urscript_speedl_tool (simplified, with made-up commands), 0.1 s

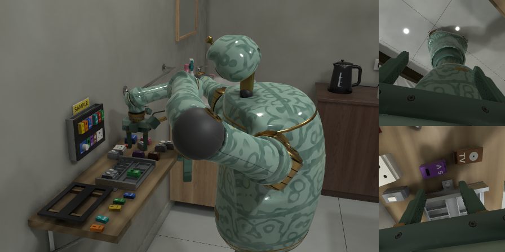R -205 650 1510, 0 100 -1, 96 0 -26, 58. L -6 455 929, 0 100 0, -15 0 99, 110. Base. Camera 1567, 1 35 94, 100 -2 0

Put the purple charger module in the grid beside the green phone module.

right: speedl(in_tool([0.063, -0.020, 0.042, 0.00, 0.00, 0.00]), a=5)
right: rq_move(121)
left: speedl(in_tool([0.000, 0.000, 0.000, 0.00, 0.00, 0.00]), a=5)
left: rq_move(0)
set_base([0.000, 0.000, 0.00])
